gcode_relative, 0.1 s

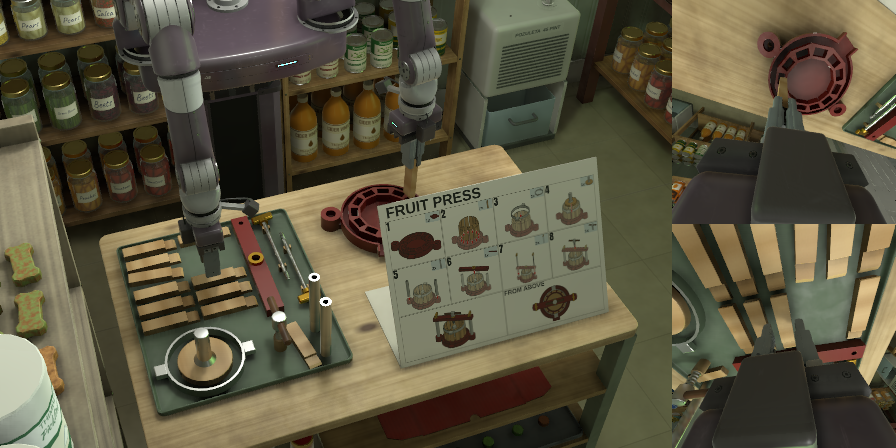R 462 -179 936, 0 1 -100, -100 -1 0, 31. L 401 253 1031, -1 0 -100, 23 -97 0, 7. Base. Camera 1648 -334 2173, -68 23 -69, 32 95 1

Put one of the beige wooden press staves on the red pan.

T2 G91 G1 X0.0 Y0.0 Z-1.0 A0.0 B0.0 C0.0 S0.5
